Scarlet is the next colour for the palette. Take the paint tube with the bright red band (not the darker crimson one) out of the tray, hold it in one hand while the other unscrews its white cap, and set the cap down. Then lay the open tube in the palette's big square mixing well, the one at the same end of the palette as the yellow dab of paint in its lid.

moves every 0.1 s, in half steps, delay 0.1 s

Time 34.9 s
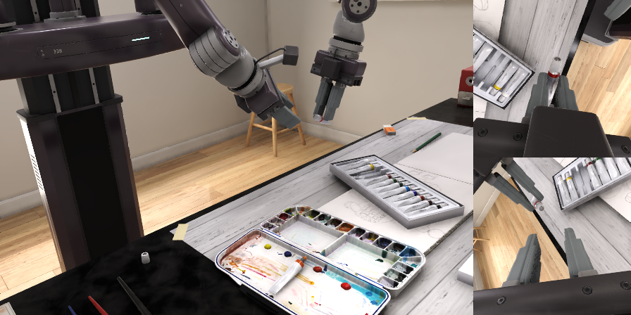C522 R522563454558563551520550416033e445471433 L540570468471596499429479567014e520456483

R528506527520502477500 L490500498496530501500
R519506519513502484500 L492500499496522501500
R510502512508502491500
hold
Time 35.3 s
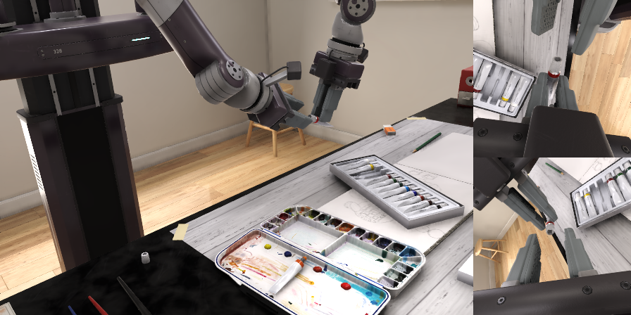C522 R528565459567547558527557423033e446483434 L538571467470596502444481580014e520456481

L498498500500500500500
hold
R498498500506504503500
R498498502528520523500e502502500
R497498504555536546500
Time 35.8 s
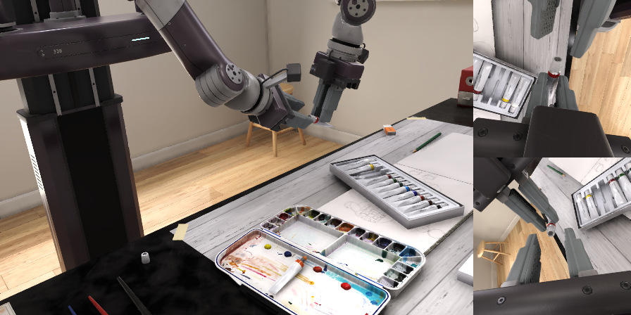C522 R528565459567546558525559423033e446484434 L539571467470595502444481581014e520457481

R499498504567546558500
R499500504571548561500
R499500504571548561500
R497498504569548560500
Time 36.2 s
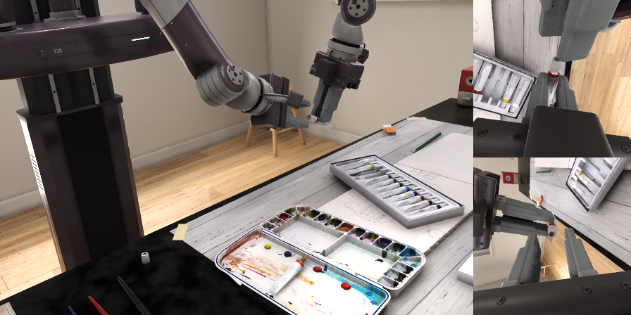C522 R528565460567546558478587457033e448482434 L539571467470595502444481581014e520457481

R497498504569548560500
R497498504565544556500
R498498502543528536500
R498498500516512513500
